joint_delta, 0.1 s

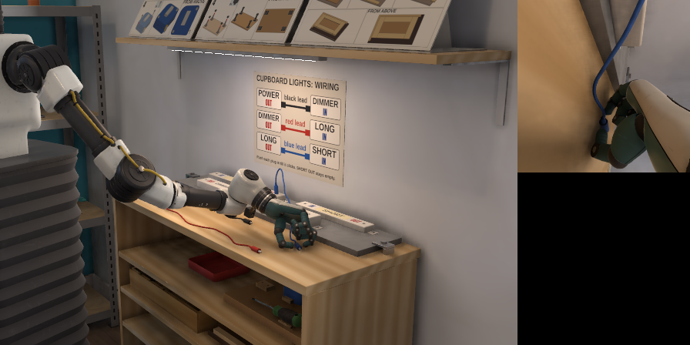R joints 11 36 57 -26 -61 31, 357 -693 2, -46 -58 -67, 76 -64 3, 13, tips 16 27 106, 18 66 108, 7 44 74, -10 40 66, -22 39 60. Torso joints 438. Base. Camera -927 -1509 568, 78 57 -24, 59 -81 0

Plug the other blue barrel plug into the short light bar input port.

R500500498499501501493t501505501i500495500m500500500r500500499l501500499 B500500500
